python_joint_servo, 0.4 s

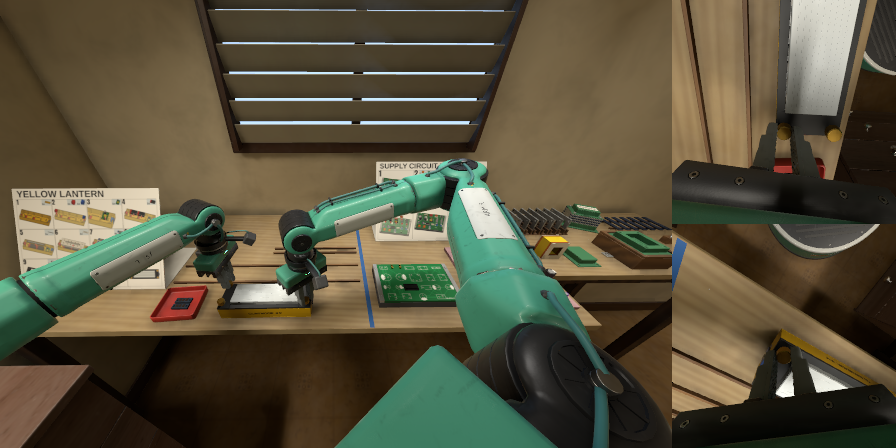R joints 100 52 -104 125 91 -81 -114, 466 -217 70, 0 0 -100, -9 100 0, 17. L joints 88 4 -90 70 -92 89 113, 641 -74 70, 0 -1 -100, -73 69 0, 16. Torso joints 508. Base. Camera 126 -55 548, 66 -50 -56, -61 -80 0
right.servo_j([1.741, 0.916, -1.824, 2.179, 1.582, -1.416, -1.984])
right.gripper.move(0.017)
left.servo_j([1.539, 0.073, -1.569, 1.230, -1.600, 1.552, 1.973])
left.gripper.move(0.016)
torso.move(0.508)
base.move(0.000, 0.000, 0.000)

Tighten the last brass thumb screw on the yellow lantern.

right.servo_j([1.760, 0.914, -1.845, 2.176, 1.593, -1.404, -1.024])
right.gripper.move(0.013)
left.servo_j([1.545, 0.071, -1.577, 1.230, -1.595, 1.547, 1.008])
left.gripper.move(0.013)
